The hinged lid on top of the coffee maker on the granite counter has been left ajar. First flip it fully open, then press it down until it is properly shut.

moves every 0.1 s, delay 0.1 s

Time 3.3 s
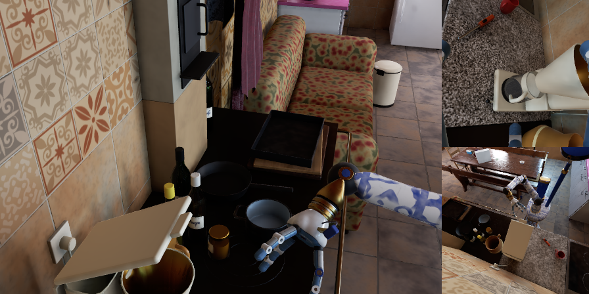C533 R530681410440550437421476556142t500418647i571541647m429541647e638663410

hold
R497498501500502502500t500506500i495497500m505497500
R491495502500505505500t500512500i490494500m510494500
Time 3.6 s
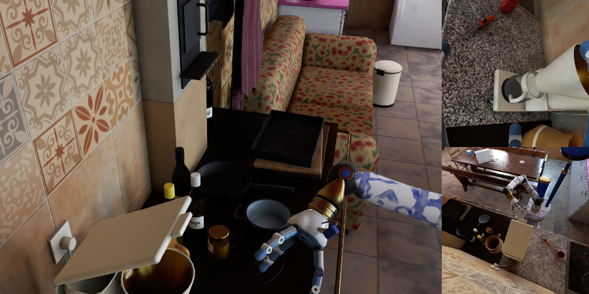C533 R530681410439549438422475557142t500420647i570540647m430540647e638663410

R486492502500509509500t500511500i490494500m510494500
R483491503500511511500t500509499i491495499m509495499
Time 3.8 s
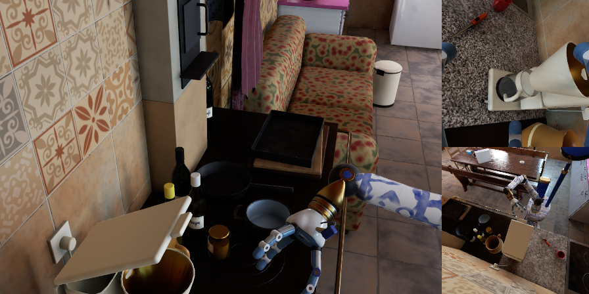C533 R526679411432545442427471562126t500429647i562535647m438535647e640664409

R481490503500513512500t500506500i491495500m509495500
R480489504500514513500t500505500i496498500m504498500
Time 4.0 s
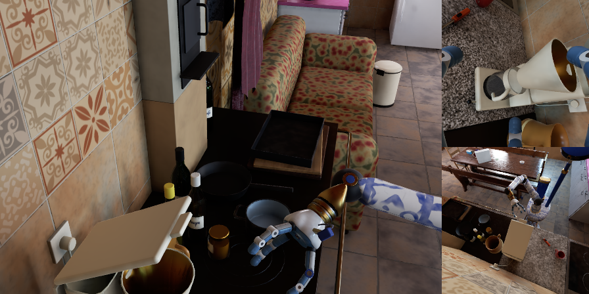C533 R522677412424539448436465568116t500433647i557533647m443533647e642665408

R480489504501514513500t500506500i496498500m504498500
R480489504501514513500t500500501i498499500m502499500
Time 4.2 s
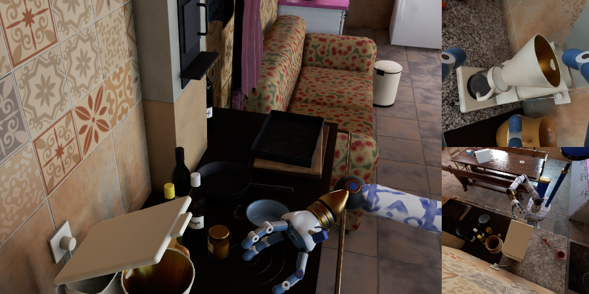C533 R517675413416532457446459574110t500436647i555532647m445532647e644666408

R480489503500513513500t500506501i484491500m516491500
R481490504500513512500t500499500i498499500m502499500
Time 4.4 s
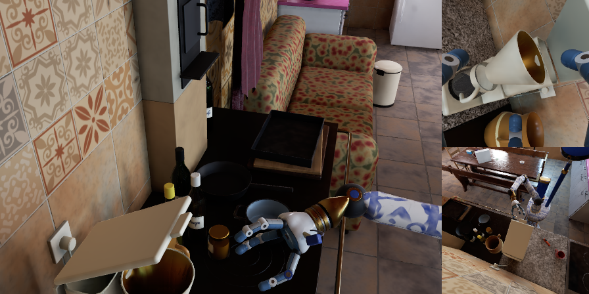C533 R513672414410524465458454578104t500437648i551529647m449529647e645667408

R484491503500511511500t500503499
R487493502501509509500t500501499
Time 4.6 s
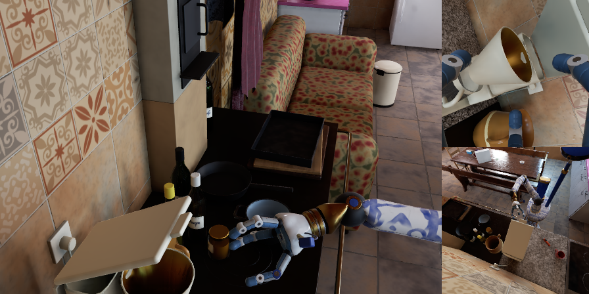C533 R509670414405517472468451581100t500438647i549528647m451528647e646669409

R492496501500506505500
R497498500500503502500
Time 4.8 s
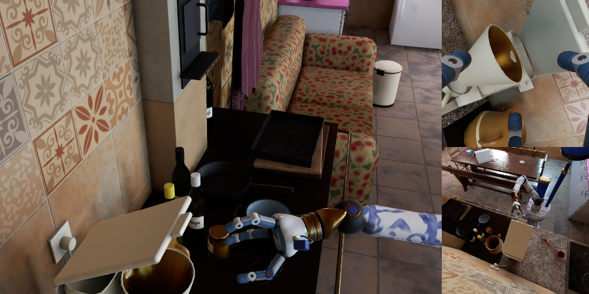C533 R507669415404513477474450583103t500440647i551530647m449530647e646670410

hold
hold
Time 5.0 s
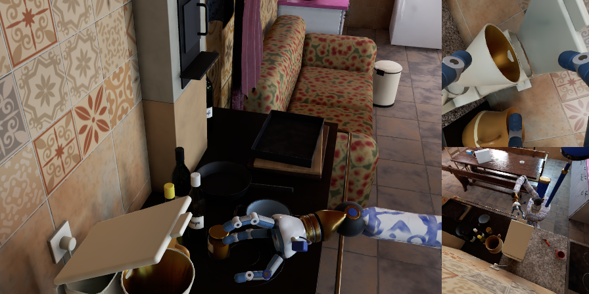C533 R507669415403512478475450583103t500440647i551530647m449530647e646670409

R498500501
R488500504
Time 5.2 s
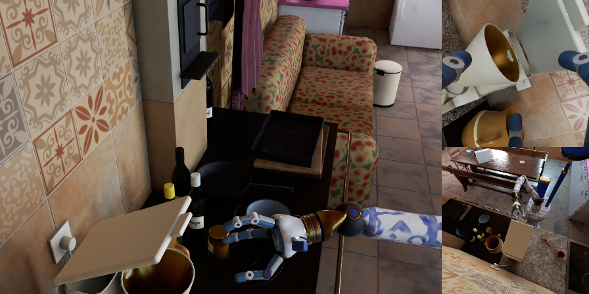C533 R507669415403512478475450583103t500440647i551530647m449530647e646670410

R478499507500499500500
R471499509
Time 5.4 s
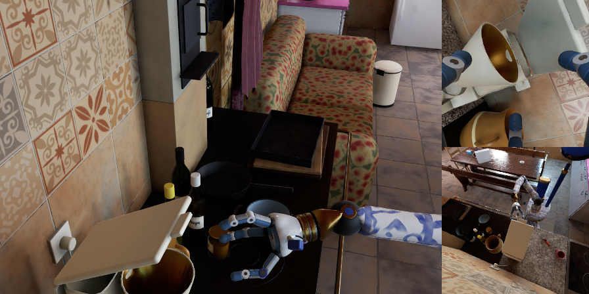C533 R502669416403512477474450583103t500440647i551530647m449530647e641669413

R470498510500499500500
R470498510
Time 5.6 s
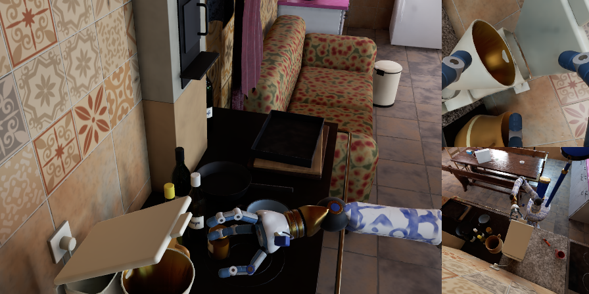C533 R495668418404512476473450582103t500440647i551530647m449530647e635668416

R469498511500499500500
R470494510500500501500
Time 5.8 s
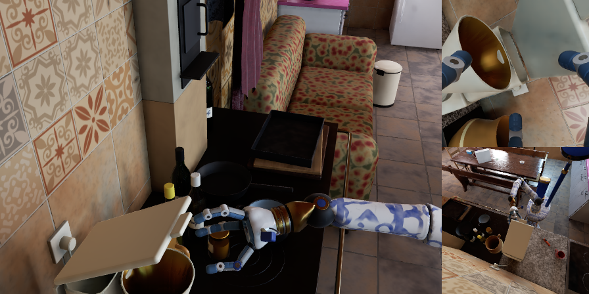C533 R487668421404512475472450582103t500440647i551530647m449530647e628668419

R470490509500500502500
R470485508500500503500
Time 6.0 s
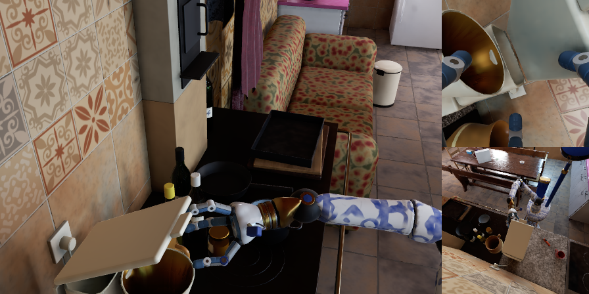C533 R482666422404511474472450582103t500440647i551530647m449530647e621667422

R469481509500501505500
R466479510500501506500
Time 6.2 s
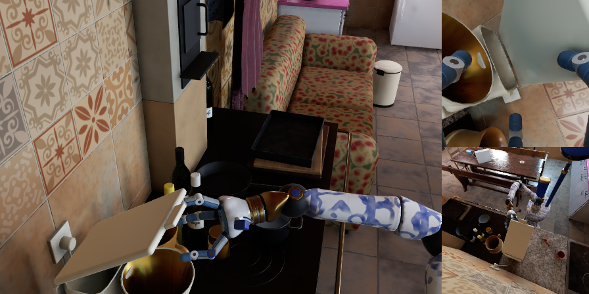C533 R475662424404508474474449582102t500440647i551529647m449530647e615668424

R463478511500500506500i502502500
R460479512499500507500
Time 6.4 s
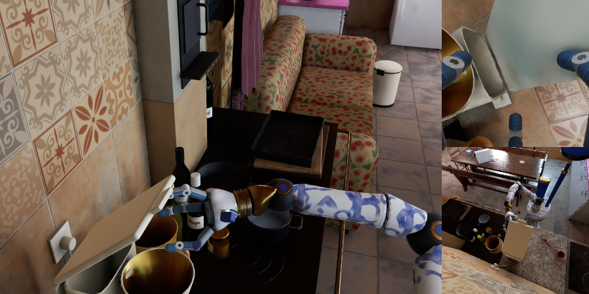C533 R467657427404504474476448582102t500440647i551529647m449530647e606668426

R458480512499501508500
R457483513500501508500
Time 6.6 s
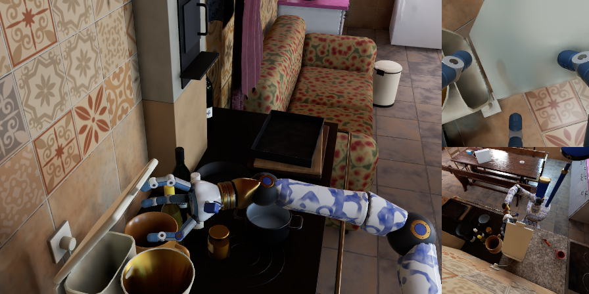C533 R456652430404497474479447582103t500440647i552529647m449530647e596671428

R457484513500501508500
R457486513499501508500i500502500
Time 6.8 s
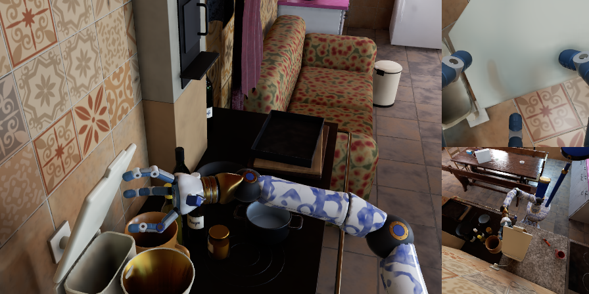C533 R449649432404493473481446582103t500440647i553529647m449530647e585674428

R459487512499501507500
R463489511499501506500
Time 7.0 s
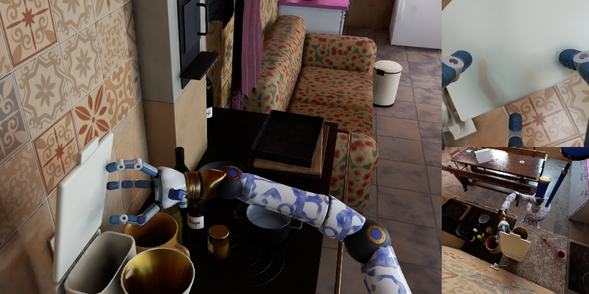C533 R440646434404488473484445582104t500440647i553529647m449530647e574677427

R469489509499501506500i499502499
R475491507499501505500
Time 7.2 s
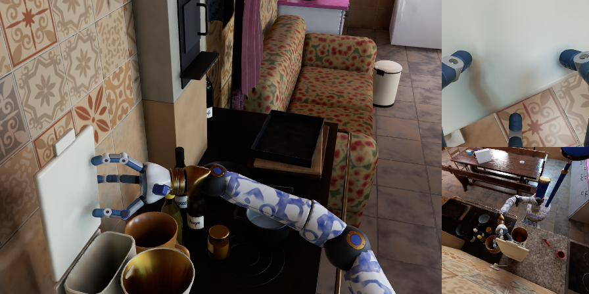C533 R433644436405484473486445582104t500440647i553530647m449530647e564680424

R480493506499501504500
R484494505
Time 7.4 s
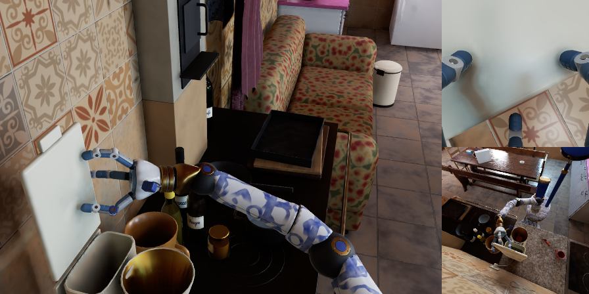C533 R428642437406481473488445583104t500440647i552530646m449530647e557681421

R488495503500501502500
R493497501i499501501
